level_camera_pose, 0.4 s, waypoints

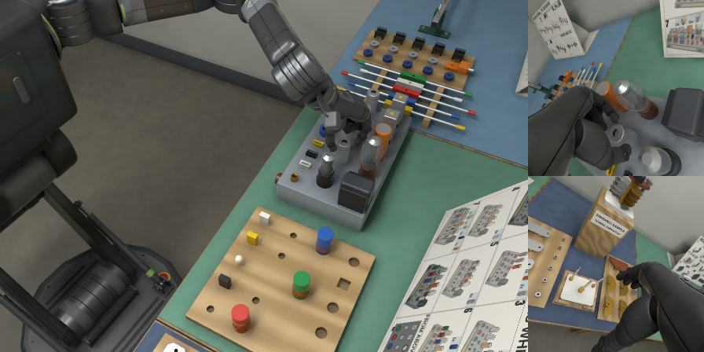R -328 559 100, 0 100 0, 72 0 -70, 96, tips 15 -12 123, 21 106 124, 4 106 125, -13 107 122, -28 104 102. L 161 701 671, 1 100 1, -94 2 -33, 24, tips 15 -20 124, 15 -74 126, 6 -44 74, -10 -40 66, -21 -39 60. Base. Camera 807, 0 77 64, 100 1 0
R418640275500600500572500430096t500500500i500500500m500500500r500500500l500500500 L540675418501600501406502467024t500500500i500500500m500500500r500500500l500500500 B500500500

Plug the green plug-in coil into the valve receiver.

L540659418501600501406502467023l501500500
